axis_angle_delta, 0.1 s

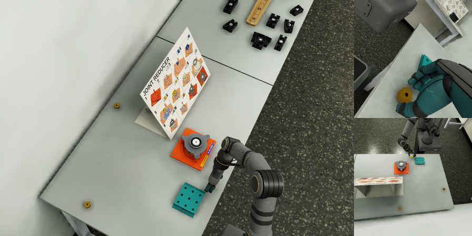R 289 -222 23, 0 0 -100, 15 99 0, 37, tips 13 15 105, 18 64 105, 4 65 105. Base. Camera 212 411 1598, 20 -47 -86, -89 -46 4

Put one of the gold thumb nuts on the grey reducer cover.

position: 0.0 0.0 -0.6; rotation: -0.85 -0.52 -0.06 0.1; gripper: 3.8; thumb: 0.0 0.0 0.0; index: 0.0 0.1 0.0; middle: 0.0 -0.1 0.0
